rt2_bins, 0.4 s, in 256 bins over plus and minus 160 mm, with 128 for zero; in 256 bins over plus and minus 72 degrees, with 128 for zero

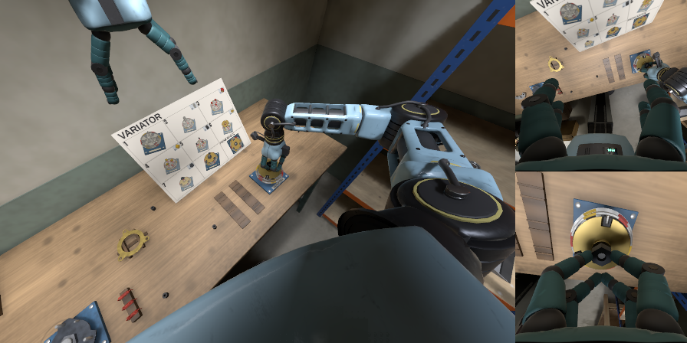R 420 -258 96, -8 -4 -100, 47 -88 0, 20, tips 18 -17 131, 19 19 130, -19 6 130, -19 -5 130. L 472 -4 454, 0 0 -100, 0 -100 0, 112, tips 19 66 131, 19 -66 131, -19 -66 131, -19 66 131. Base. Camera 116 -34 620, 49 -25 -83, -45 -89 0

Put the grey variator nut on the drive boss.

0 131 140 127 128 127 40 243 128 128 128 128 128 128 128 128 128 128 128 128 128 128 128 128 128 128 0 128 128 128 128 128 128 128 128 128 128 128 128 128 128 128
